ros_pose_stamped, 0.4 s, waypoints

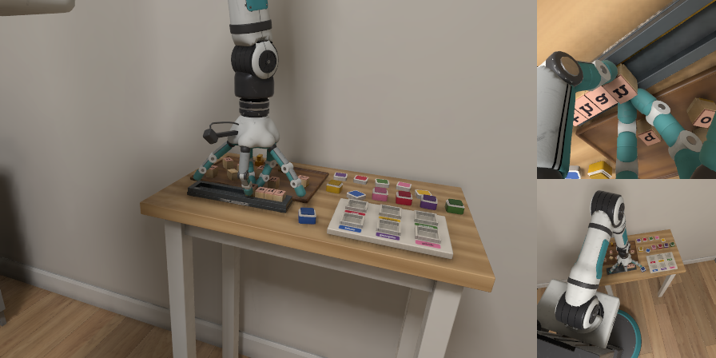R 506 -16 40, 3 0 -100, 89 46 2, 18, tips 0 -27 147, 112 -36 129, 6 10 147, -7 10 147, -112 -36 129. Base. Camera 18 -550 328, 66 66 -36, 72 -69 4
pose: {position: {x: 0.5059, y: -0.0161, z: 0.0403}, orientation: {x: 0.519, y: 0.855, z: 0.007, w: 0.011}}
gripper: {position: 0.0183}
thumb: {thumb_x: 0.0000, thumb_y: -0.0268, thumb_z: 0.1474}
index: {index_x: 0.1119, index_y: -0.0365, index_z: 0.1291}
middle: {middle_x: 0.0064, middle_y: 0.0104, middle_z: 0.1468}
ring: {ring_x: -0.0067, ring_y: 0.0104, ring_z: 0.1472}
little: {little_x: -0.1119, little_y: -0.0365, little_z: 0.1291}
base: {forward: 0.0000, left: 0.0000, turn_left: 0.000}

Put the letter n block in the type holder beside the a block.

pose: {position: {x: 0.5060, y: -0.0175, z: 0.0367}, orientation: {x: 0.519, y: 0.855, z: 0.007, w: 0.011}}
gripper: {position: 0.0032}
thumb: {thumb_x: 0.0000, thumb_y: -0.0144, thumb_z: 0.1419}
index: {index_x: 0.1115, index_y: -0.0360, index_z: 0.1296}
middle: {middle_x: 0.0033, middle_y: 0.0049, middle_z: 0.1432}
ring: {ring_x: -0.0017, ring_y: 0.0029, ring_z: 0.1421}
little: {little_x: -0.1115, little_y: -0.0360, little_z: 0.1296}
base: {forward: 0.0001, left: 0.0001, turn_left: 0.000}
